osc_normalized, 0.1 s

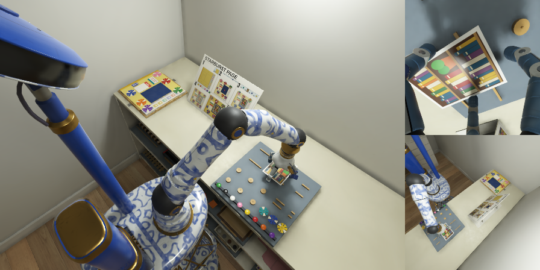R 523 -171 72, -4 -1 -100, -50 87 1, 108, tips 0 -64 147, 50 29 148, -55 33 146. Base. Camera -62 -299 983, 42 45 -79, 73 -69 0

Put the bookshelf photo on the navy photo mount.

[-0.021, 0.149, 0.017, 0.000, 0.000, 0.000, -0.30, 0.000, 0.000, 0.000, 0.000, 0.000, 0.000, 0.000, 0.000, 0.000, 0.000, 0.000, 0.000]
